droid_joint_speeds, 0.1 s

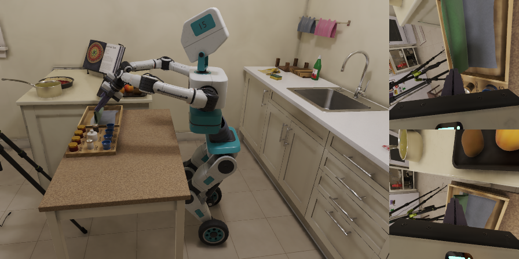R joints 99 36 -97 75 -105 56 -53, 723 -217 125, 64 9 -76, -76 -10 -65, 2. L joints 105 3 -106 65 -109 69 -14, 690 19 125, 64 9 -76, -76 -10 -65, 2. Torso joints 255. Base. Camera 179 1539 744, -5 -90 -44, -100 3 4

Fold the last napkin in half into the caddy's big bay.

[-0.04, 0.11, -0.04, 0.22, -0.11, -0.03, 0.15, 1.00, -0.01, 0.06, -0.05, 0.29, -0.09, 0.03, 0.25, 1.00, 0.000, 0.000, 0.000, 0.00]
